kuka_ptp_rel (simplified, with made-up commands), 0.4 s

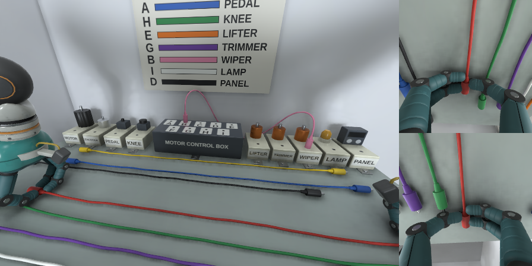R joints 95 82 -124 127 -110 56 -95, 302 -365 800, -4 -17 -98, 96 -28 1, 6, tips 0 -13 128, 12 8 129, -12 12 130. L joints 102 54 -124 91 -85 50 -142, 497 294 800, 5 17 -98, -96 27 0, 6, tips 0 13 128, 12 -8 129, -12 -12 130. Torso joints 477. Base. Head -7 25. Camera 199 -11 1063, 90 -11 -42, -12 -99 0

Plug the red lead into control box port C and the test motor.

R: GRIP(0.0)
L: GRIP(0.0)
